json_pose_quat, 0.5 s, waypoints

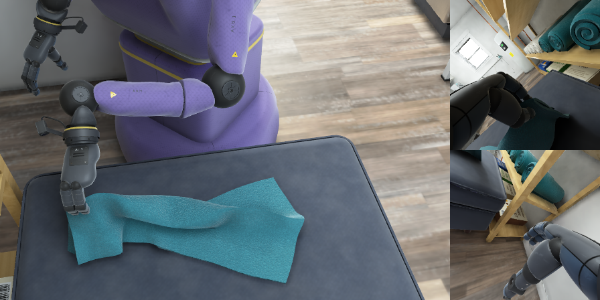R 422 -131 517, 0 0 -100, 100 0 0, 83, tips 17 -11 104, 26 92 107, 7 92 107. L 669 253 574, 25 23 -94, -71 -62 -34, 0, tips 18 -28 105, 26 -44 107, 7 -44 107. Camera 923 760 1341, -53 -36 -77, -57 82 0
{"right": {"position": [0.422, -0.131, 0.517], "rotation": [0.000, 0.707, 0.707, -0.001], "gripper": 0.083, "thumb": [0.017, -0.011, 0.104], "index": [0.026, 0.092, 0.107], "middle": [0.007, 0.092, 0.107]}, "left": {"position": [0.669, 0.253, 0.574], "rotation": [0.158, -0.898, 0.405, -0.069], "gripper": 0.000, "thumb": [0.018, -0.028, 0.105], "index": [0.026, -0.044, 0.107], "middle": [0.007, -0.044, 0.107]}}

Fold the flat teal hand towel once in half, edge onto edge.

{"right": {"rotation": [0.000, 0.707, 0.707, -0.002]}, "left": {"position": [0.618, 0.189, 0.532], "rotation": [0.159, -0.898, 0.404, -0.070], "thumb": [0.019, -0.046, 0.099], "index": [0.026, -0.031, 0.100], "middle": [0.007, -0.035, 0.103]}}
